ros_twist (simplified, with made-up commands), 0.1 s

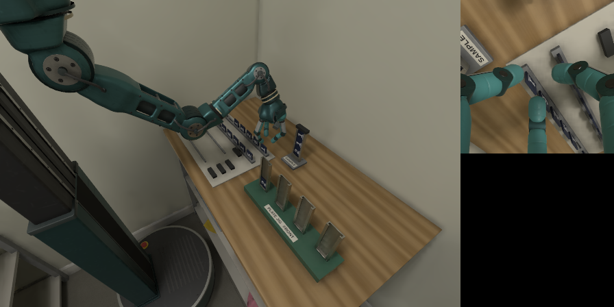R 582 -66 1014, -8 3 -100, -55 83 6, 32, tips 0 -24 152, 22 12 153, -21 12 152. Base. Camera 191 -587 1551, 29 66 -69, 89 -45 -5

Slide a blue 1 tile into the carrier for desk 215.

twist: {linear: {x: 0.094, y: 0.144, z: -0.107}, angular: {x: -0.09, y: 0.09, z: 0.00}}
gripper: {position: 0.032}
thumb: {thumb_x: 0.000, thumb_y: 0.000, thumb_z: 0.000}
index: {index_x: 0.000, index_y: 0.000, index_z: 0.000}
middle: {middle_x: 0.000, middle_y: 0.000, middle_z: 0.000}
cmd_vel: {linear: {x: 0.000, y: 0.000}, angular: {z: 0.00}}
